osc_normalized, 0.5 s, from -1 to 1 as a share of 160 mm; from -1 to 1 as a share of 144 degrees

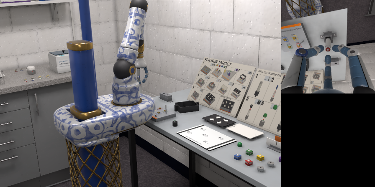R 318 297 162, 0 -1 -100, 63 77 -1, 27, tips 0 -21 146, 19 11 147, -19 10 147. Base. Camera -712 -1475 712, 48 83 -29, 86 -52 -5

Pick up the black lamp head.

[0.237, -0.040, 0.172, 0.032, -0.046, 0.003, 0.45, 0.000, -0.037, 0.000, 0.030, 0.017, -0.001, -0.032, 0.020, 0.002, 0.000, 0.000, 0.000]
